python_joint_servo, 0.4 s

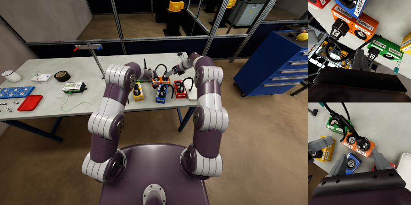R joints 7 47 11 56 -139 -51 -63, 675 -154 158, 39 47 -79, 58 -79 -18, 76. L joints -19 44 4 86 32 -6 -5, 677 -8 143, 76 -20 -62, -3 94 -33, 0. Torso joints 678. Camera 16 -2 694, 58 -1 -82, -2 -100 0
right.servo_j([0.131, 0.812, 0.198, 0.982, -2.420, -0.898, -1.094])
right.gripper.move(0.076)
left.servo_j([-0.329, 0.768, 0.072, 1.492, 0.567, -0.105, -0.080])
left.gripper.move(0.000)
torso.move(0.678)

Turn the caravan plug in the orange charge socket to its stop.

right.servo_j([0.120, 0.866, 0.202, 0.922, -2.408, -0.876, -1.253])
left.servo_j([-0.384, 0.839, 0.005, 1.595, 0.690, -0.349, -0.614])
